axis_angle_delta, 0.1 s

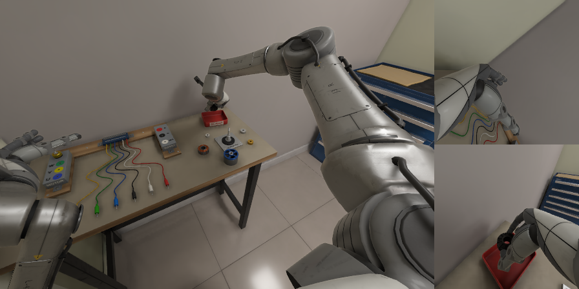R 834 -373 71, 48 16 -86, 31 -95 0, 25, tips 15 23 122, 18 79 124, 7 49 68, -11 46 60. L 616 171 238, 81 -58 -9, -57 -81 15, 104, tips 9 10 133, 25 -112 135, 7 -113 135, -11 -113 131. Base. Head -27 41. Camera 131 -39 508, 67 -34 -66, -45 -89 0

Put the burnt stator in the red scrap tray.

right position: -0.1 0.0 -0.4; rotation: 0.03 0.06 1.00 1.0; gripper: 0.9; thumb: 0.2 2.2 -0.6; index: 0.4 -2.3 -0.9; middle: 0.0 0.0 0.0; ring: 0.0 -0.1 0.1
left position: 0.0 0.0 0.0; rotation: -0.58 -0.81 0.06 0.1
base: 0.0 0.0 0.0
